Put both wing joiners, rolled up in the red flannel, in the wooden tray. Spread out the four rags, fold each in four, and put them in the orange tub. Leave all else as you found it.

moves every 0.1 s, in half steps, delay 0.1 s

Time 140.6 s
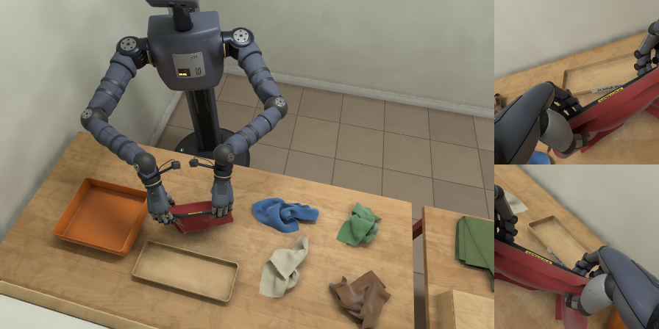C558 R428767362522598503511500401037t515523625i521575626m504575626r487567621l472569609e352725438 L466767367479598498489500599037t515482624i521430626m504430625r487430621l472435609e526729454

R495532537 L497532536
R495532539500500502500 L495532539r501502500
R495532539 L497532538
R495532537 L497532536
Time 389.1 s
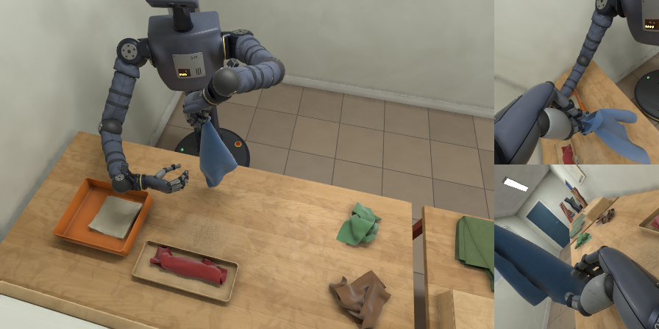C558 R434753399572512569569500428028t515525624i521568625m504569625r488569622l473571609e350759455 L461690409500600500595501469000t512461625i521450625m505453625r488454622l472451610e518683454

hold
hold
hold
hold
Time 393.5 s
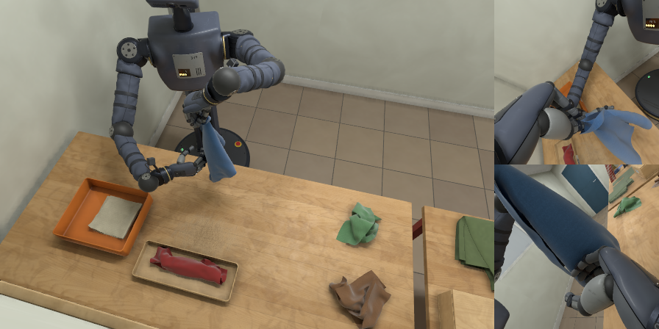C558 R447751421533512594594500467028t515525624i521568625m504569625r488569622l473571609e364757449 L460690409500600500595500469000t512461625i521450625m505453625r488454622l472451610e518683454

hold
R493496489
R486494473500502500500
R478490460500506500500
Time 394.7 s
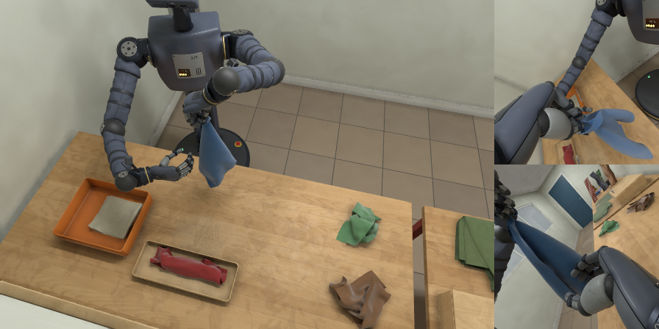C558 R439733405550512585586500449028t515525624i521568625m504569625r488569622l473571609e359748444 L460690409500600500595500469000t512461625i521450625m505453625r488454622l472451610e518683454

R495436492500516500500
R495442494500514500500
R495448494500514500500
R497458494500510500500
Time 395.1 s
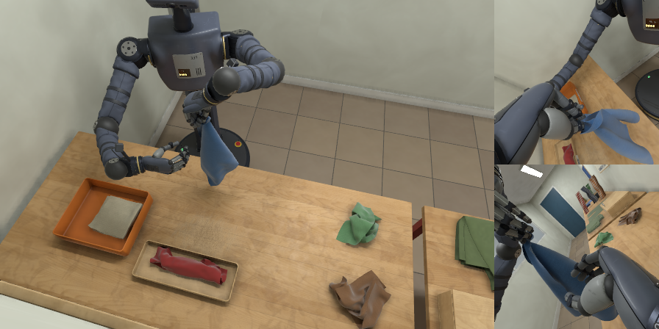C558 R438720403560513579580500439028t515525624i521568625m504569625r488569622l473571609e354745444 L460690409500600500595500469000t512461625i521450625m505453625r488454622l472451610e518683454

R498470496502508500500
hold
R500496500500502498500
hold
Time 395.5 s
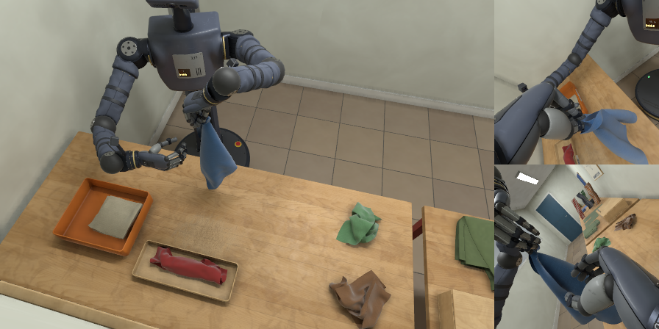C558 R438715402564512576576501435028t515525624i521568625m504569625r488569622l473571609e352743444 L460690409500600500595500469000t512461625i521450625m505453625r488454622l472451610e518683454

hold
hold
Rt500497501i499504501m500498499
Rt500487502i498514502m500486490r500491495l501496499
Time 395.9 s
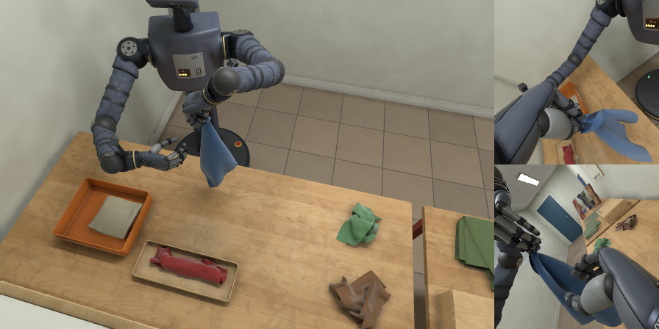C558 R438714402564512576576500435028t515525624i521568626m504569625r488569622l473571609e352743444 L460690409500600500595500469000t512461625i521450625m505453625r488454622l472451610e518683454

Rt500475502i496527501m501479474r502474478l504482492
Rt501471499i496529498m502479457r502473462l507470475
Rt501479498i496519497m502491465r503485457l505474459
Rt500486497i498511497m501498482r501496471l503488465
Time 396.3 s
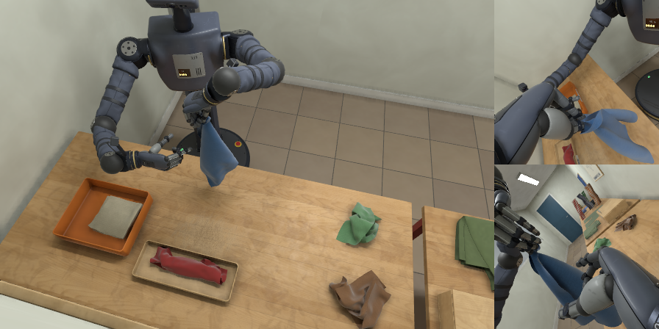C558 R438715402564512576576500435058t515498626i517598626m505544588r490541590l477544591e352743444 L460690409500600500595500469000t512461625i521450625m505453625r488454622l472451610e518683454

Rm500499494r500499487l501498480
Rm500499496r500500497
Rt500502501i500497501r500500496l500501495
Rt500513501i499487501m500500498
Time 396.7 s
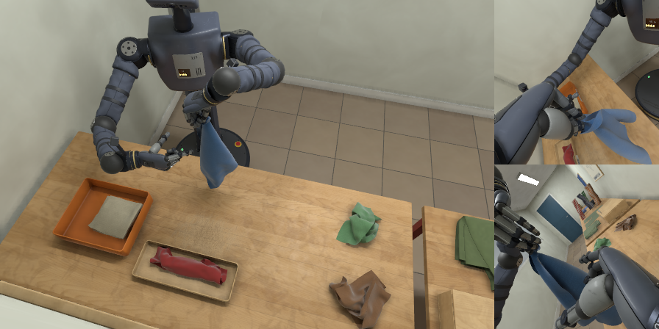C558 R438715402564512576576500435071t515488623i515605624m506543576r490540570l479538563e352743444 L460690409500600500595500469000t512461625i521450625m505453625r488454622l472451610e518683454

Ri499484501r500500497
Rt500512500i500487500
Ri500488500
Ri500487500
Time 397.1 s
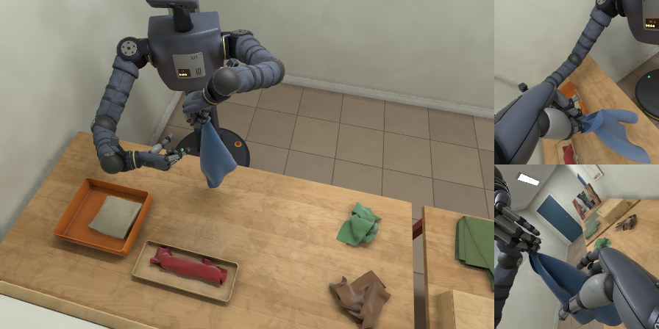C558 R438715402564512576576500435047t515503627i515588625m506543575r490540566l478539560e352743444 L460690409500600500595500469000t512461625i521450625m505453625r488454622l472451610e518683454

Rt500503498i500488500
Rt500510500i500488500
Rt500512500i500488500
Rt500512500i500488500
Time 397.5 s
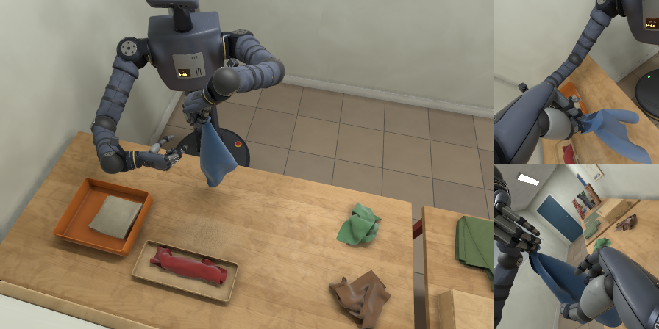C558 R438715402564512576576500435033t515510624i515572625m506543574r490540566l478539560e352743444 L460690409500600500595500469000t512461625i521450625m505453625r488454622l472451610e518683454

Rt500510500i500494500
Rt500510500i500495500
Rt500510500
Rt500508500i500499500
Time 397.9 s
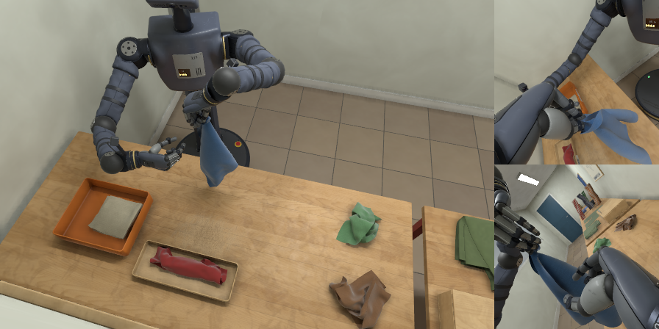C558 R438715402564512576576500435015t515523624i515563626m506543574r490540566l478539560e352743444 L460690409500600500595500469000t512461625i521450625m505453625r488454622l472451610e518683454

Rt500503499i501494498m500500499r500500499
Rt500503500i500499500m500501500r500501500
Rt500502499i500497499r500501500
Rt501507498i501494498m500500498r500500498l501500498
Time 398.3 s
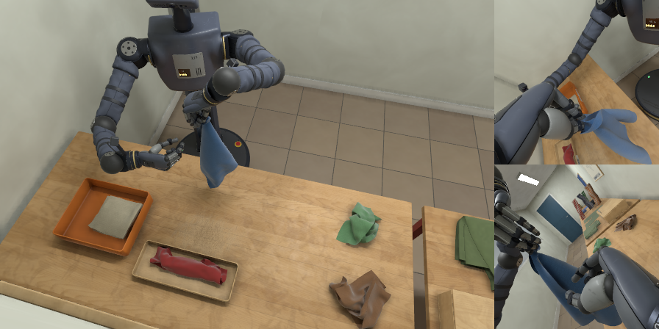C558 R438715402564512576576500435007t515529624i516560625m506544574r490540566l478539560e352743444 L460690409500600500595500469000t512461625i521450625m505453625r488454622l472451610e518683454

Rt500503500i500501500m500499500r500499500l501500500
Rt500502500i500499500
Rt500505499i501496499m500500498r500500498l500500499
Rt501511496i502489496m500500497r500500497l500500497
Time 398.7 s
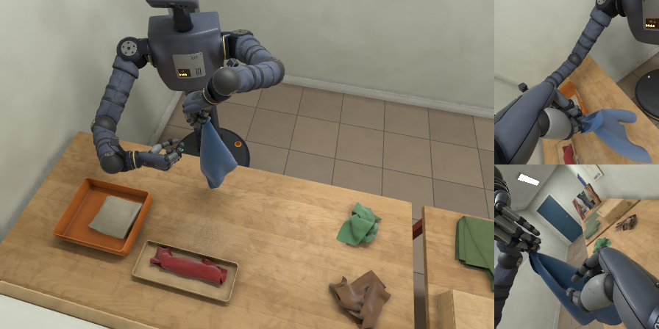C558 R438715402564512576576500435002t516533623i516557624m506543574r490540566l479539559e352743444 L460690409500600500595500469000t512461625i521450625m505453625r488454622l472451610e518683454

Rt499498501i499505501m500500501r500500501l500500501
Ri498509503m500500502r500500502l500500502
hold
hold
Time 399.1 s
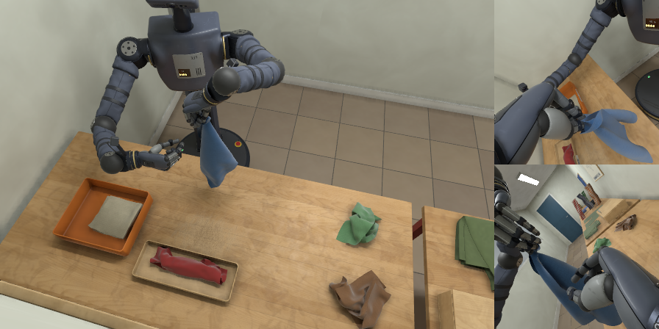C558 R438715402564512576576500435003t515534624i516560625m506543574r490540566l479539559e352743444 L460690409500600500595500469000t512461625i521450625m505453625r488454622l472451610e518683454

hold
hold
hold
hold
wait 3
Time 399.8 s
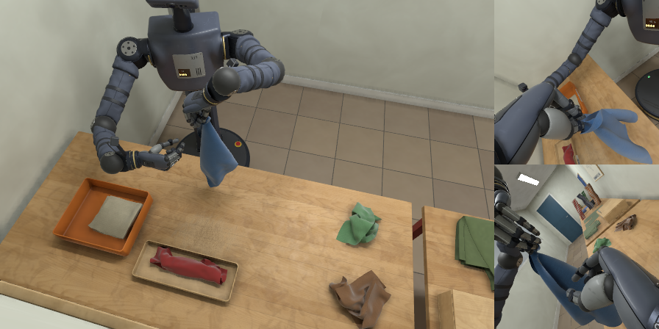C558 R438715402564512576576500435005t515532624i515561626m506543574r490540566l479539560e352743444 L460690409500600500595500469000t512461625i521450625m505453625r488454622l472451610e518683454

hold
hold
hold
hold
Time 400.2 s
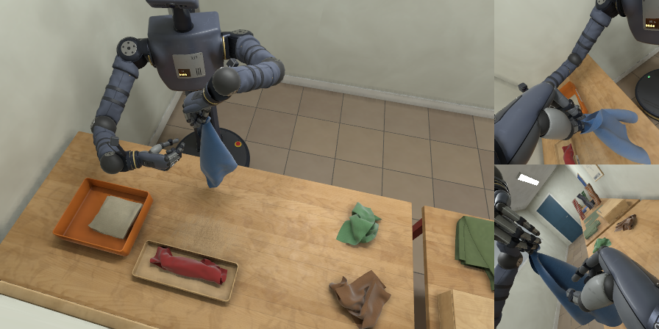C558 R438715402564512576576500435005t515532624i515561626m506543574r490540566l479539560e352743444 L460690409500600500595500469000t512461625i521450625m505453625r488454622l472451610e518683454

R504494504
R510488505500502500500
R515484507500504500500
R517480511500506500500
R519478510500508502500
